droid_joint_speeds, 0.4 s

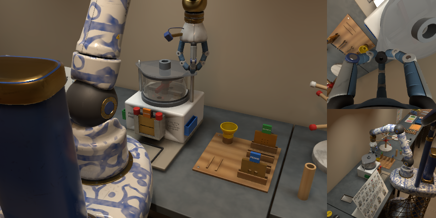R joints 22 19 2 99 -1 61 -31, 476 -161 263, 0 0 -100, 98 17 0, 23, tips 0 -19 147, 17 9 147, -17 11 147. Torso joints 572. Base. Camera -509 -299 654, 85 21 -48, 23 -97 -2

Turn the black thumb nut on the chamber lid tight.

[0.40, 0.02, 0.48, 0.00, -0.17, 0.01, -2.03, 0.94, 0.000, 0.000, 0.000, 0.000, 0.000, 0.000, 0.000, 0.000, 0.000, 0.002, 0.000, 0.000, 0.000]
